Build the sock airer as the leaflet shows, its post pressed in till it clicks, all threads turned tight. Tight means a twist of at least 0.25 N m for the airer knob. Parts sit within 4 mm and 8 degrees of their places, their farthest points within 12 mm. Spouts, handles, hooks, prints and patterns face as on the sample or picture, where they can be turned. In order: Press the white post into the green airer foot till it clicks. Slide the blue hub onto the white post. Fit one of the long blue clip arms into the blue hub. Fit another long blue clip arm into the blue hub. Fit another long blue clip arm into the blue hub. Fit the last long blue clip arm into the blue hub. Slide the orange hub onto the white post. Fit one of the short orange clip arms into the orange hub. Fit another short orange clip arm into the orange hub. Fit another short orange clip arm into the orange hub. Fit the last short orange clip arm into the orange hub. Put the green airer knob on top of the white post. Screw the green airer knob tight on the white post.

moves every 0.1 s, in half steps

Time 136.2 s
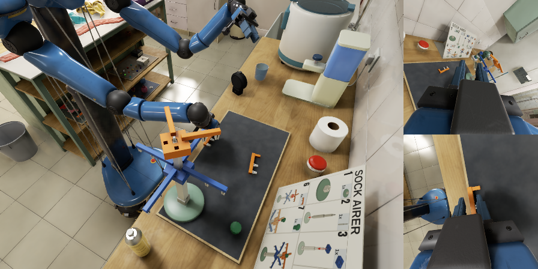C550 R512691417525587543587500450028e420646413 L549601453518515403420445477028e479647515

L529492565501494484500
L518494540501496490500
L509498518502496494500
L503498503
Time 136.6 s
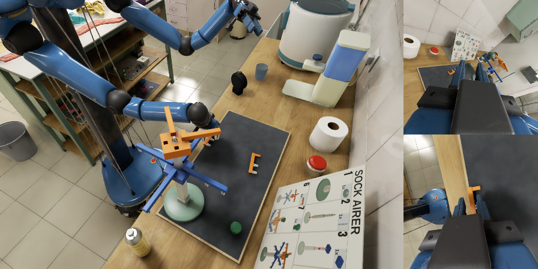C550 R512691417525587543587500450028e420646413 L553600461522514404417451473028e481646521

hold
hold
hold
hold
R501514504
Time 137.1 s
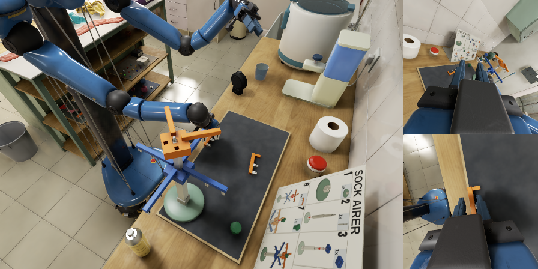C550 R511691417525587543587500450028e420646413 L553600461523514404417451473028e481645521

R502526507
R502530507500498500500
R501528504
R501524503
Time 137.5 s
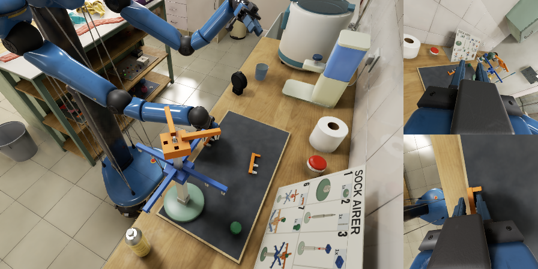C550 R512696418524587543587500451028e420646414 L553600461523514404417451473028e481645521

R501520503501500498472
R501512503
R499506502
hold
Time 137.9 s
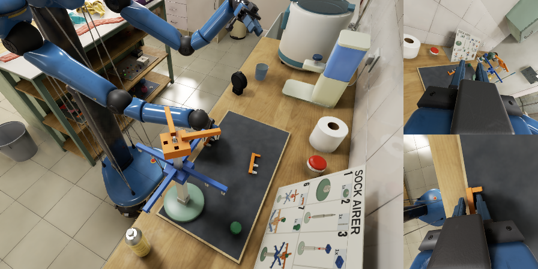C550 R512700419525586544587500451026e420646414 L553600461522514404417451473028e481645521

hold
hold
hold
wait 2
R500480500
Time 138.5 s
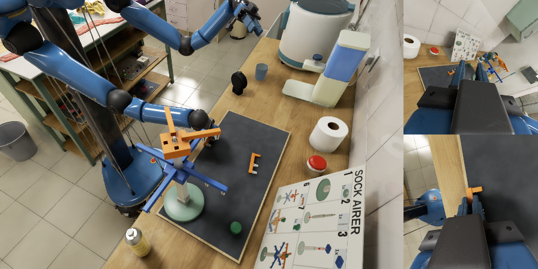C550 R512700419525586544587500451013e420646414 L553600461522514404417451473028e481645521

R499458502502502501500
R494438506509506505500
R487424513518510510500
R474406527529516514500
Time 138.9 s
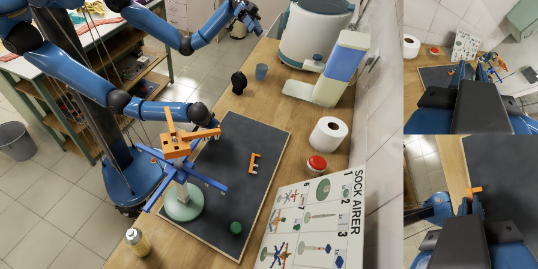C550 R511688420524584548584506447013e420646413 L553600461522514404417451473028e481645521

R459394539540520520500
R449392546545522522500
R443394548545522524500
R440394547544518525500
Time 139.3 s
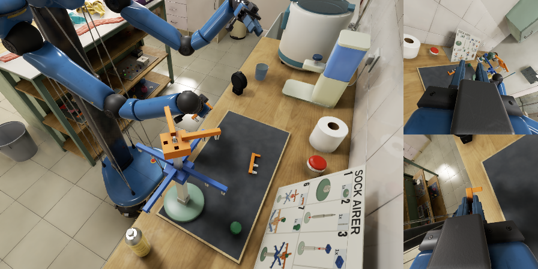C550 R501664430523570568571536440013e416651412 L553600461522514404417451473028e481645521

R438394547542516525500
R435394541540514526500
R435394537540512526500
R432394534540512526500
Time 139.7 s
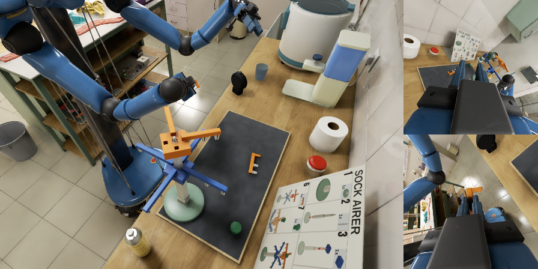C550 R487641439520551584555565447013e412655412 L553600461522514404417451473028e481645521

R431396529538510525500
R434402526534508524500
R439410524530506523500
R454432516524504517500
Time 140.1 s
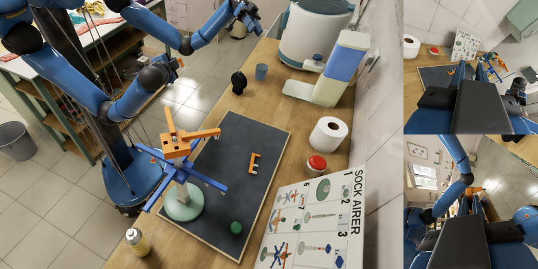C550 R474622444520534592539583461013e409657410 L553600461522514404417451473028e481645521

R471456509517504512500
R488478504
hold
hold
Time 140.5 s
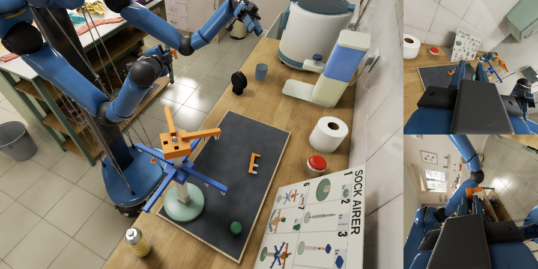C550 R469613446520526594532589469013e408658410 L553600461522514404417451473028e481645521

hold
hold
B502497498
B506490495
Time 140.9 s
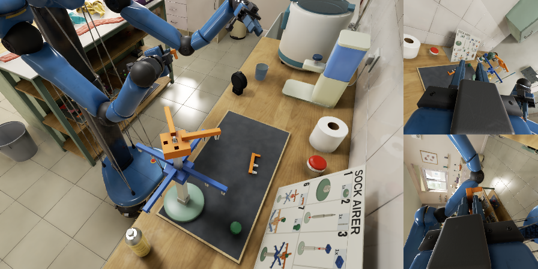C550 R469613446520526594532589469013e408658409 L553600461522514404417451473028e481645520

R499500497 B511483492
B515476489
B518470485
B521464482
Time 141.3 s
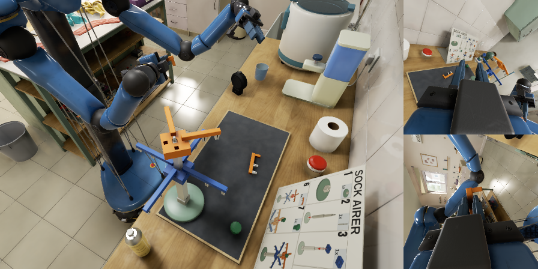C550 R467613431523526594531589467013e405658396 L552600443519514403416451477028e482645504

B524459480
B526456479
B528454477
B529453476
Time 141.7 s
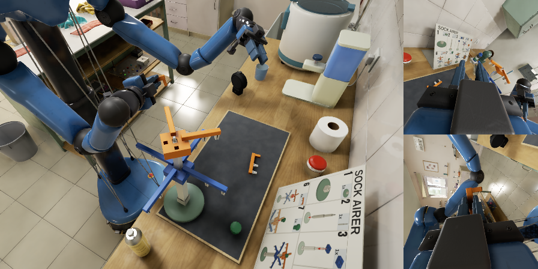C550 R462613401529526592529589465013e398658371 L547600407512514402415451482028e481645473

B529451476
B528451476
B528453476
B527455478
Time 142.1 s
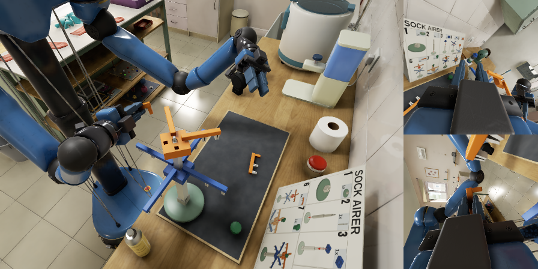C550 R455614372535526590526589464013e388658343 L540600372506514401414451488028e479645439

B525459480
B522463482
B519468483
B516474487
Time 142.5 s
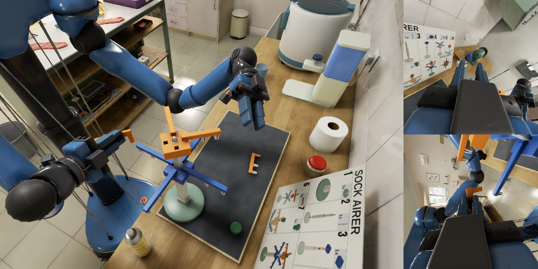C550 R447614345541526588524589462013e378658322 L532600340500514401413451493028e475645413

B512480490
B508487493
B504494497
hold
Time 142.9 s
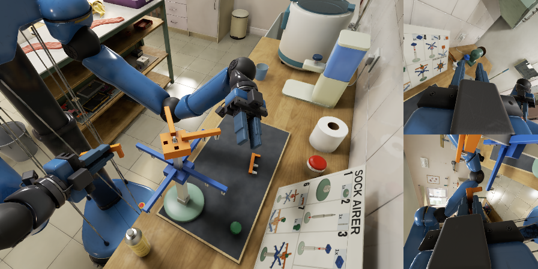C550 R442614333543526586523589462013e374658315 L527600326497515401413451495028e473645403

hold
hold
hold
hold
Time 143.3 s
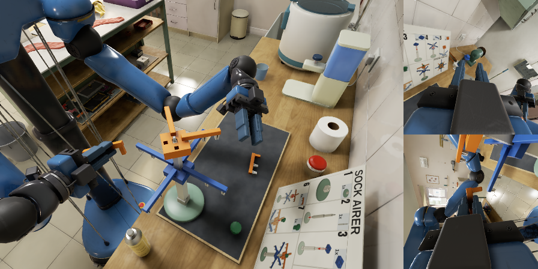C550 R443613335543526586523589461013e375658315 L528600328497514401413451495028e473645403

R510490495505498504500 L499498497 B500500500
R526478498510496508500 L501498504
R550462502517494512500 L503500510
R568450504524490517500
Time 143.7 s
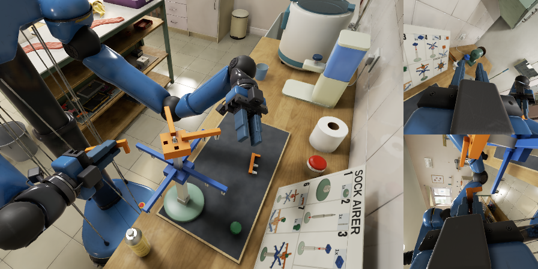C550 R447610334540523589520592467013e380653314 L528600328497514401413451495028e473645404

R582444502529488520500
R585444497531490521500
R575462496529490520500
R561486495526492517500
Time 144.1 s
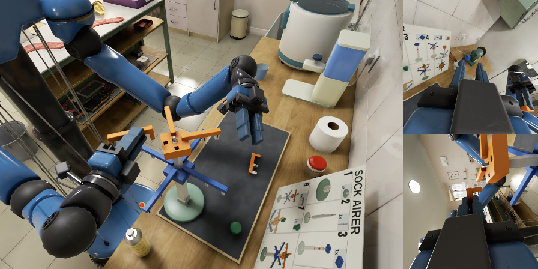C550 R467598334527506596506600492013e392637312 L528600329497514401413451495028e473645404

R537506498515496511500
R515518501506498506500
R501516503
R497508501
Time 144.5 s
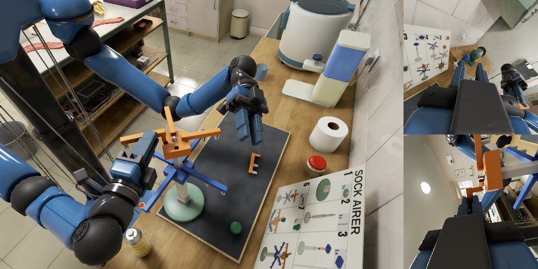C550 R472601334525500597500600500013e394634313 L528600328497514401413451495028e473645404

R500502500
hold
hold
R498500499
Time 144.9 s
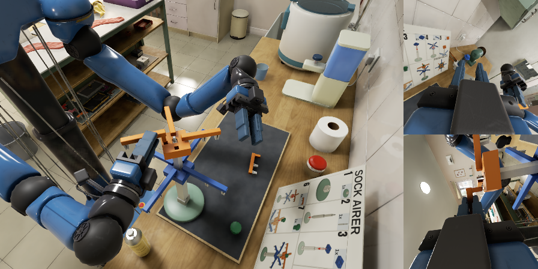C550 R472601334525500597500600500013e394635313 L528600328497514401413451495028e473645404

hold
hold
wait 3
L499500497
hold
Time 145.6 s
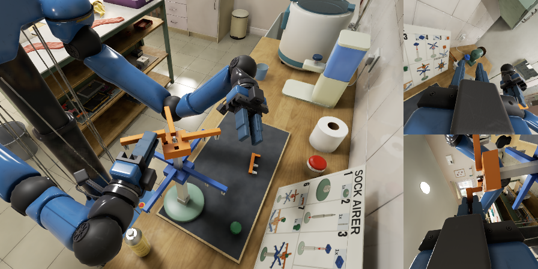C550 R472601333525500597500600500013e394635312 L528600328497514401413451495028e473645404

hold
L497498501
hold
hold
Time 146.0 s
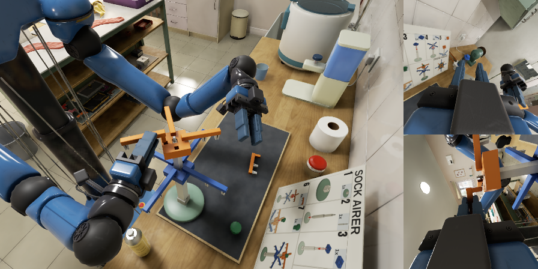C550 R472601333525500597500600500013e394635312 L528600328497514401413451495028e473646404

R503502503496502501500
R505506504493502502500
R503508503495500503500
R501510503497500501500
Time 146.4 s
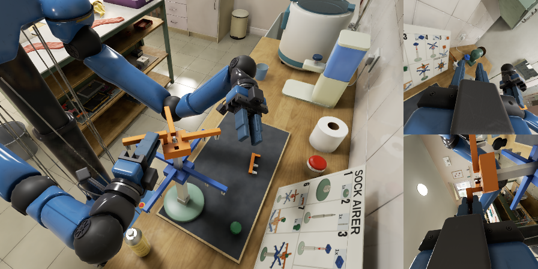C550 R473603334526504597499600496013e394634313 L528600328497514401413451495028e473646404

R500514500500500500500
R498520499503500499500
R500526500503500499500 L500500500
R500522500504500499500
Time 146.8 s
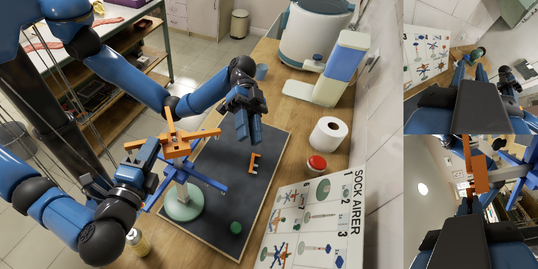C550 R472607334526502597500600498013e393636313 L528600328497514401413451495028e473646404

R498520499504500499500
R498516499
R500510500
R500508500499500502500
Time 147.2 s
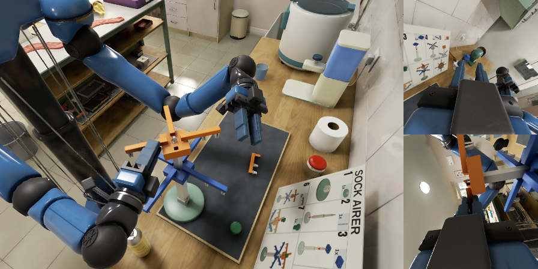C550 R472609333526499597502600501013e392638314 L528600328497514401413451495028e473645404

hold
hold
R502502501 L506518508505502497500
R500498500499498504515 L513538519515506494500
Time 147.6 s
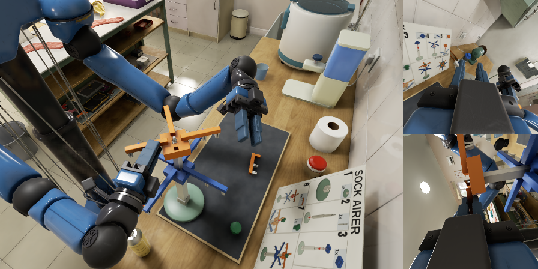C550 R472609333526499597501600501013e392638314 L528603329496517402412452495028e473646404

R500496500 L521562532525512489500
R501498498 L528582543533514484500
R496498482 L531596551538516481500
R489500463498502499500 L532600555542518481500
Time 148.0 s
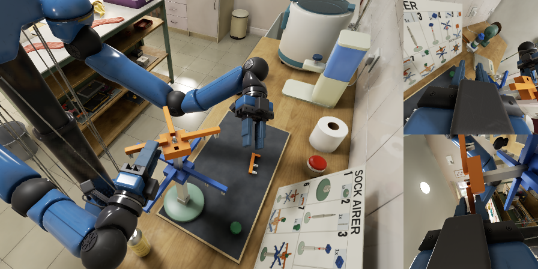C550 R472609331525499597500600500028e393637313 L535622340489543410406465495028e477642407

R479510449491508497500 L531602557542520481500
R472526446481516494500 L533602558542520481500
R459552459470524490500 L533602560544518481500
R448578478461530489500 L531600563544518481500
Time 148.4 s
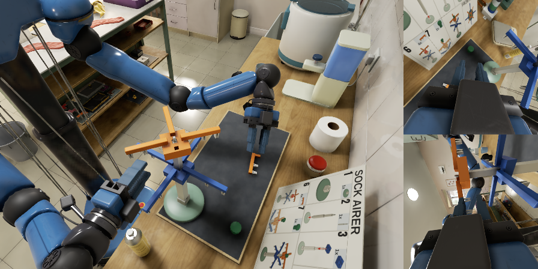C550 R465618321540515591505598482028e386643309 L543645352485571431402480500028e480637409

R442596495458534488500 L530600567544520481500
R441600507456534487500 L529598571545520479500
R439602513456532487500 L528596573545520479500
R437602512458532486500 L527598570547520480500
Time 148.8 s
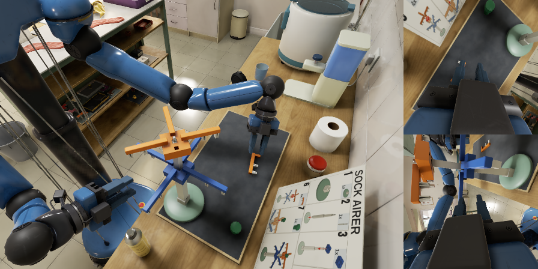C550 R451641322564537568504586449028e367665319 L549667368488591461401492512028e481635408

R437602512458532488500 L526598566547522480500
R437600512458532488500 L524596561544522481500
R435598512458532488500 L517586548539518484500
R435596512460532488500 L512570534532514486500
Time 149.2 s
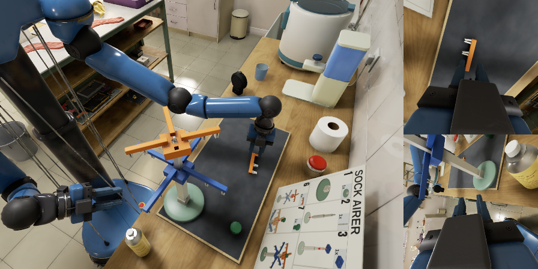C550 R437663324581547535495565424028e341681340 L554687380496600492403498526028e480637406

R435590510461532489500 L509548518520508490500
R440580509463528492500 L504528508511504493500
R454558505472520495500
R470538502484514497500 L501502498
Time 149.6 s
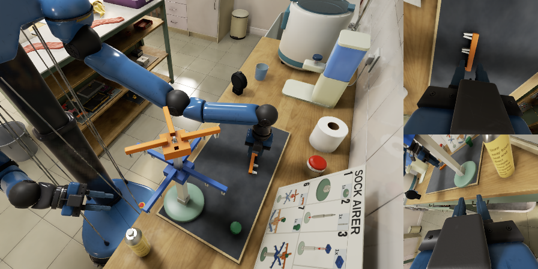C550 R426677326588547509484547413028e313682359 L554692383499600500404499529028e478639404

R487518500492506497500
R498506499
hold
hold
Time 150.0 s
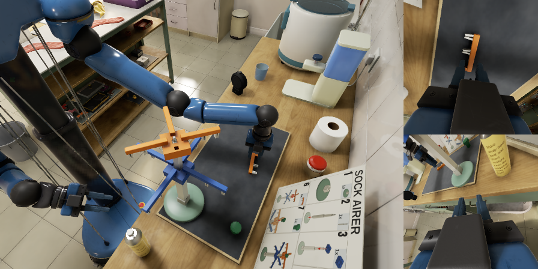C550 R425680326588547505482544412028e309681362 L555693382500600500404500528028e478639404

L499514502
L497526501
L497530501
L500530500
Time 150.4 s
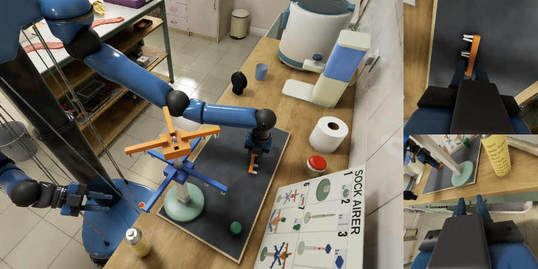C550 R424680326588547505482544412028e309681361 L554697382500600500404500528028e478640404

L500526500
L500520500501500498472
L500514500
hold
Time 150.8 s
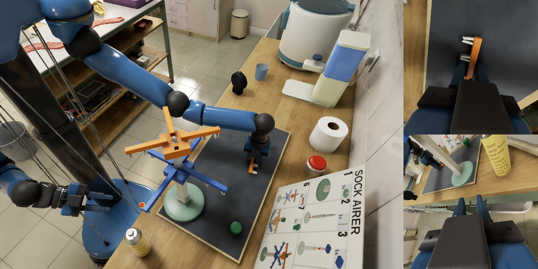C550 R425680326588547506482544412028e309681361 L554702382500600500404500528021e477640404

hold
hold
hold
L500484500
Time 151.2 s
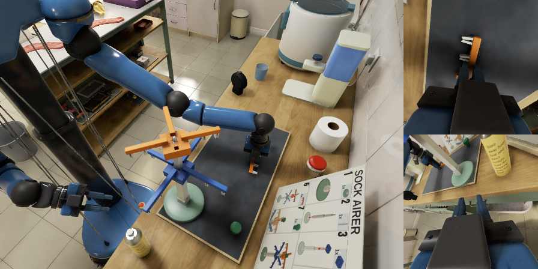C550 R424680326588547506482544412028e309681361 L554702382500600500404500528013e477640404

L498466499499500502500
L491454489495498503500
L483448475488494504500
L467450447480488510500
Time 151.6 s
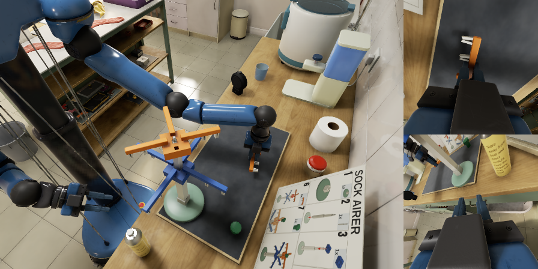C550 R425680326588547506482544412028e309681361 L553693380499600496404500526013e477641404

L456454424472484514500
L452460418472484514500
L455466426475486513500
L466476444480490508500
